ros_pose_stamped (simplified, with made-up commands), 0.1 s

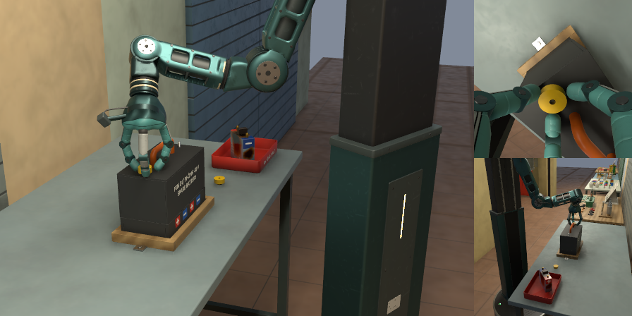R 251 344 956, 1 1 -100, 79 -62 0, 34, tips 0 -24 151, 23 13 152, -22 13 153. Base. Camera -843 1039 1450, 71 -62 -35, -66 -75 0
pose: {position: {x: 0.2514, y: 0.3435, z: 0.9565}, orientation: {x: -0.899, y: -0.437, z: -0.004, w: 0.001}}
gripper: {position: 0.0341}
thumb: {thumb_x: 0.0000, thumb_y: -0.0241, thumb_z: 0.1512}
index: {index_x: 0.0228, index_y: 0.0131, index_z: 0.1525}
middle: {middle_x: -0.0223, middle_y: 0.0129, middle_z: 0.1528}
base: {forward: 0.0000, left: 0.0000, turn_left: 0.000}

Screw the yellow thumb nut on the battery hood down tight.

pose: {position: {x: 0.2540, y: 0.3443, z: 0.9560}, orientation: {x: -0.894, y: -0.447, z: 0.001, w: -0.001}}
gripper: {position: 0.0337}
thumb: {thumb_x: 0.0000, thumb_y: -0.0241, thumb_z: 0.1522}
index: {index_x: 0.0223, index_y: 0.0132, index_z: 0.1523}
middle: {middle_x: -0.0229, middle_y: 0.0132, middle_z: 0.1530}
base: {forward: -0.0002, left: 0.0000, turn_left: 0.000}
